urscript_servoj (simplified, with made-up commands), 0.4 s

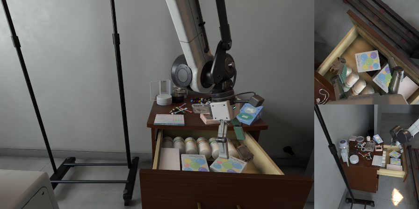R joints 45 55 151 -18 88 84, 451 -534 133, -19 -24 -95, -78 63 0, 116. Torso joints 94. Base. Camera 0 -345 441, 93 10 -35, 9 -100 -3
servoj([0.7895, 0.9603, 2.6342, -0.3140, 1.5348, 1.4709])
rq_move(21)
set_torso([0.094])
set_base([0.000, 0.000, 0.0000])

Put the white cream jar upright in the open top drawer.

servoj([0.7855, 1.1207, 2.7321, -0.3138, 1.5343, 1.4679])
rq_move(26)
